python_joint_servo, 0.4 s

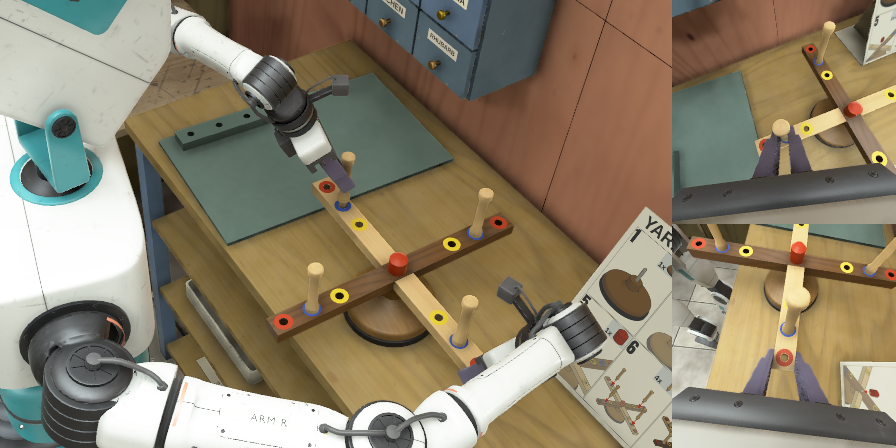R joints 78 29 -77 48 -76 86 -85, 594 -183 889, -9 45 -89, 98 20 0, 36. L joints 77 48 -73 120 -122 89 66, 515 182 964, 50 -2 -87, -4 -100 0, 14. Torso joints 357. Base. Camera 49 -795 2002, 29 62 -73, 93 -36 7
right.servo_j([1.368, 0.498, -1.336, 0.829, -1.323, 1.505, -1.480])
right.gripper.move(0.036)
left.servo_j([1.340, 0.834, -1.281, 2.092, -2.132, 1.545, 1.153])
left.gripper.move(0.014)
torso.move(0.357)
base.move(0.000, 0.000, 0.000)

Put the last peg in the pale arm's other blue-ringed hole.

right.servo_j([1.368, 0.497, -1.336, 0.828, -1.323, 1.505, -1.481])
right.gripper.move(0.000)
left.servo_j([1.319, 0.835, -1.293, 2.091, -2.158, 1.527, 1.158])
left.gripper.move(0.000)
